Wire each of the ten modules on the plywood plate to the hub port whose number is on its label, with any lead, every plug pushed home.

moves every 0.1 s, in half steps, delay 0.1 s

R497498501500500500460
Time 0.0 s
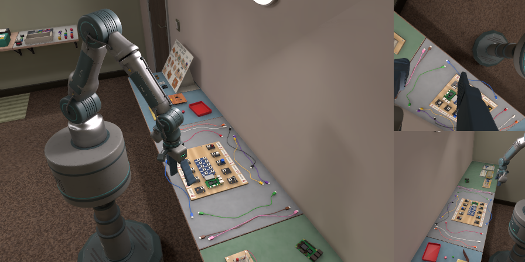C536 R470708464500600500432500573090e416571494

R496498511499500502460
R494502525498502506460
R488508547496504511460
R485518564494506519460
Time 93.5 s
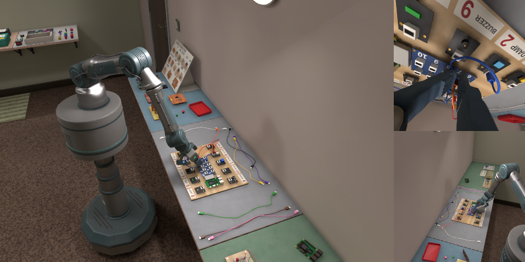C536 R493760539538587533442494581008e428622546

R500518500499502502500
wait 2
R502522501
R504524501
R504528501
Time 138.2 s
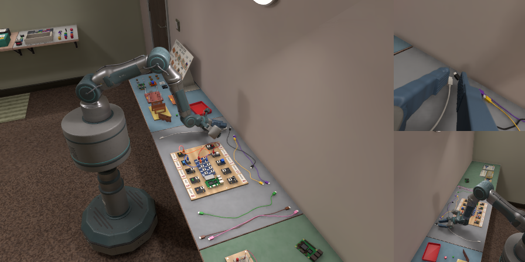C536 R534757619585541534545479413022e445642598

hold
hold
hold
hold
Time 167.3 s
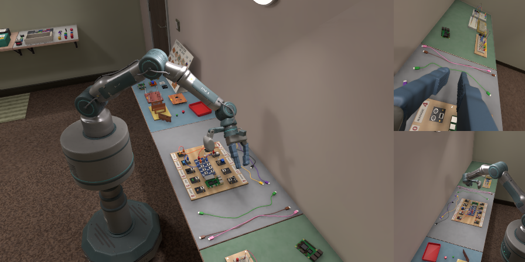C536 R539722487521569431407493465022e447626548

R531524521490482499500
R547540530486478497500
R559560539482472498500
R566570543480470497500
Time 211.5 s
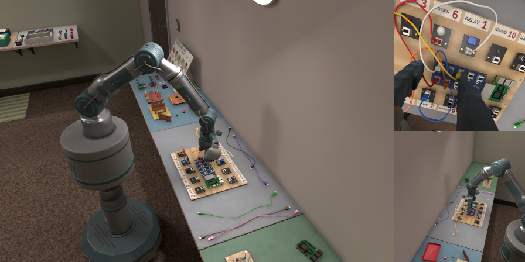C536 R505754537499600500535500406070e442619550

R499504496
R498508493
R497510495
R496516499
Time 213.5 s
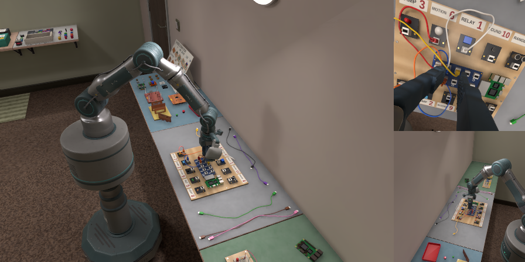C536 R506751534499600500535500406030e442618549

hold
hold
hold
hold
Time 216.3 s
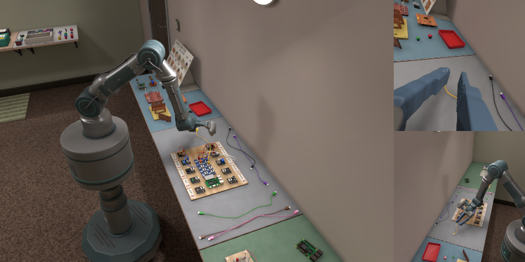C536 R494745608526553581597490476022e444619558

R487548551516480484500
R491542539513484487500
R494532525510490491500
R495522515506494494500
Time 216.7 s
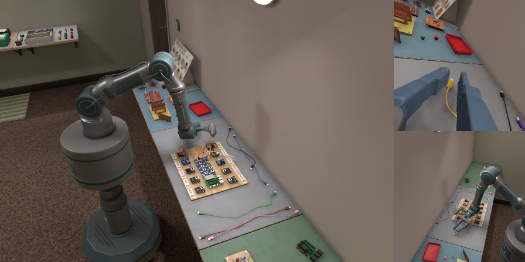C536 R492754618520542589597482487022e453634561

hold
R497502501
hold
hold
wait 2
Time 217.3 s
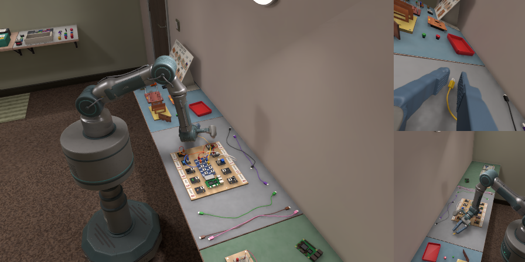C536 R492757619519540590597480489022e455639562

R498498499
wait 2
R498514506500494494496
R498530512499488489500
R497530514
R497518509499496496500
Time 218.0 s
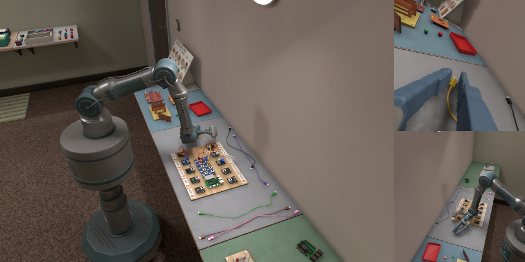C536 R492761620516540590597476493018e457642562

R496508505
R497506503
R497506501500500500500
R497508501500500500489
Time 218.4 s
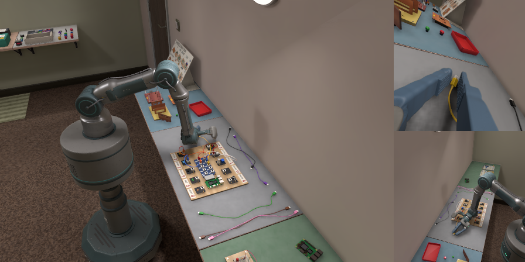C536 R492762621516539591597475494017e458645563

hold
hold
hold
hold
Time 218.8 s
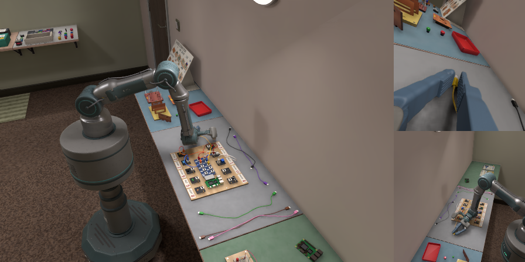C536 R491762621515539591597476494011e458646563

R502498501
R503490499
R500478494
R495466490
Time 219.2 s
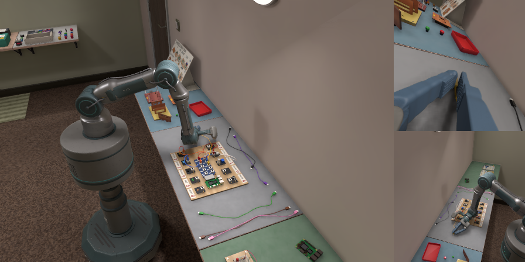C536 R492762621515539591597475494006e458645563

R493470489
R496486494500500500497
R498498499
hold
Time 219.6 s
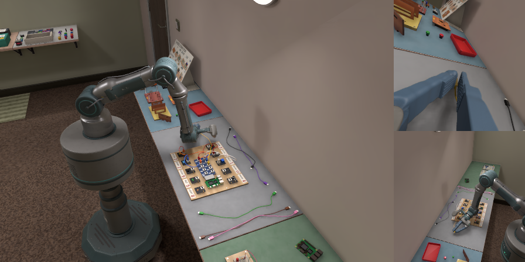C536 R492758620516539591597475494006e456641562

hold
hold
hold
R498508506
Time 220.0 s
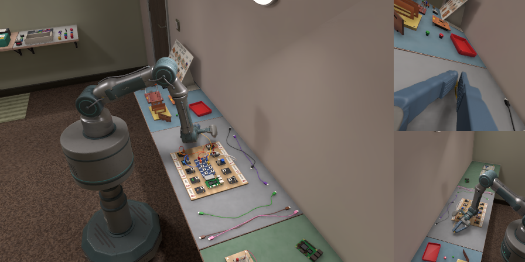C536 R492758620516539591597475494005e456641562

R499518510
R499522510
R500516506
R499510504
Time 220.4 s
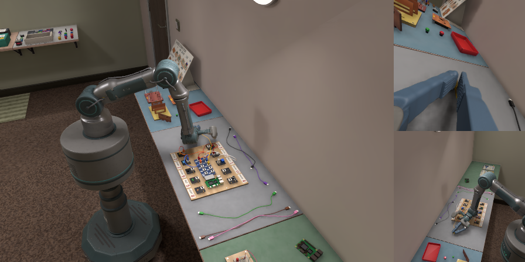C536 R492761621515539591597476494005e458644563

R497504501501500498506
hold
hold
hold
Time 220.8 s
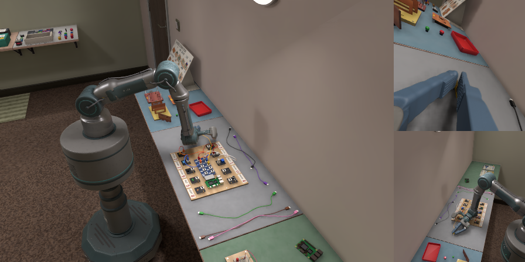C536 R492762621516539591597475494011e458645563

hold
R497500503498500499500
hold
R498500506
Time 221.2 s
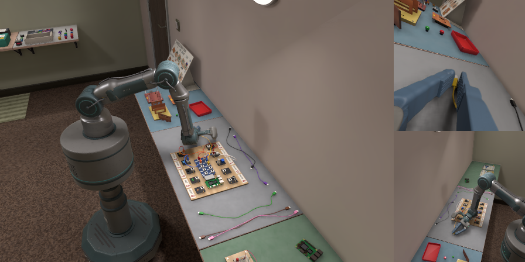C536 R492762621516539591597475494011e458645563

hold
R498500506
hold
hold
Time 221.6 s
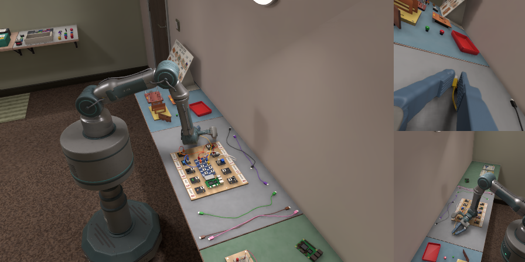C536 R492762622515540591597475494012e458645563

hold
R499500504501500498494
R497500501
hold
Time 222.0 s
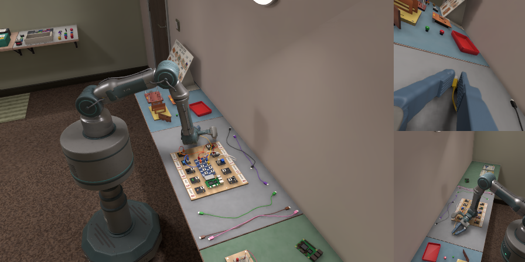C536 R492762622515539591597475494012e458645563

hold
hold
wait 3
R498494499
R499492497
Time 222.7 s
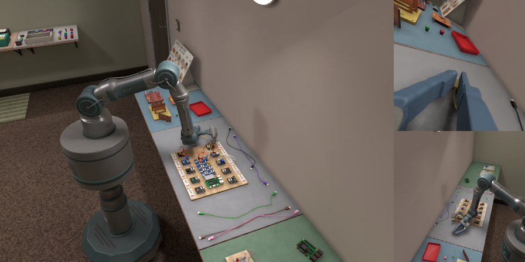C536 R492763622516539591597475494007e458646563

R497482495
R495470490
R494468487
R494480492
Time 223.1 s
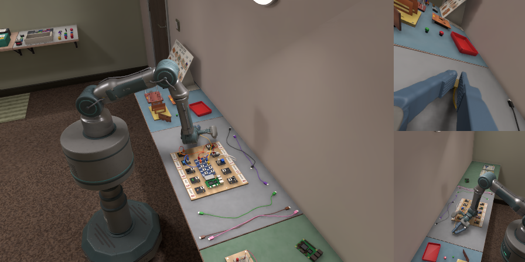C536 R492760621516539591597475494007e457643563

hold
hold
R498496499497496495500
R496496499495492490500
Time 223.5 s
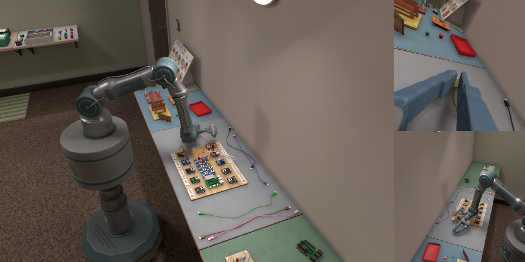C536 R492758620516539591597475494007e456641562

R497494497492486485500
R495496496492482480500
R494494492489478475500
R491496489486476472500
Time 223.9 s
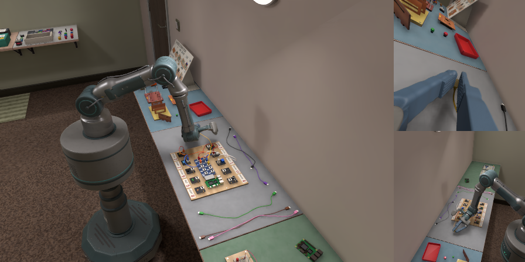C536 R491757619512542590594466504007e456640562

R492496487486474472500
R491498489486474472500
R493496489486472472500
R494496487486472472500
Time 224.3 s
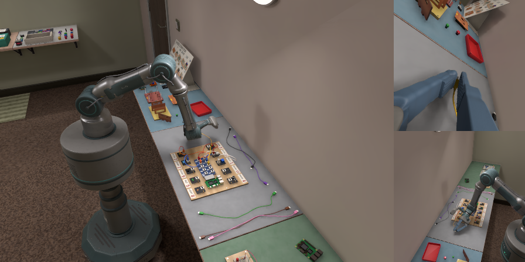C536 R490757617505548587583450523007e455637561

R492496487488472473500
R492498487488472473500
R492498487488472473500
R494498485488470473500
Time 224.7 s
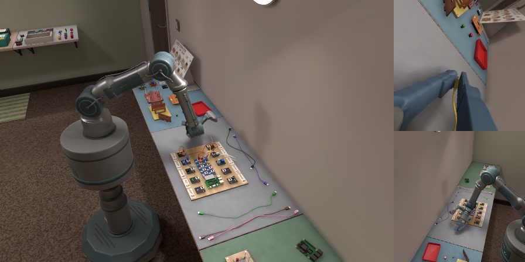C536 R489757614499555583566438542007e453634562

R494498485488470473500
R494498485488470473500
R494498487489470475500
R496498488489470475500
